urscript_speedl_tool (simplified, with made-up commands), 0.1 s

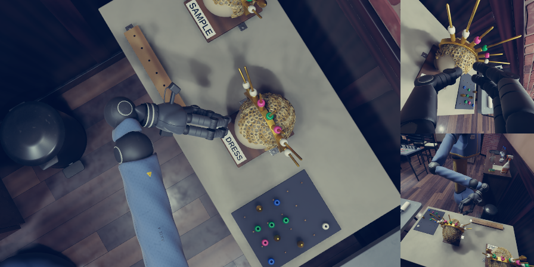R 33 1283 152, 89 45 -3, 39 -79 -48, 21, tips 0 -22 177, 15 21 178, -15 21 178. Base. Camera 1520, -1 100 9, 100 1 0

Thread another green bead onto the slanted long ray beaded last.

speedl(in_tool([-0.105, 0.052, 0.010, 0.35, -0.01, 0.29]), a=5)
rq_move(220)
set_thumb([0.000, 0.000, 0.000])
set_index([0.000, 0.000, 0.000])
set_middle([0.000, 0.000, 0.000])
set_base([0.000, 0.000, 0.00])
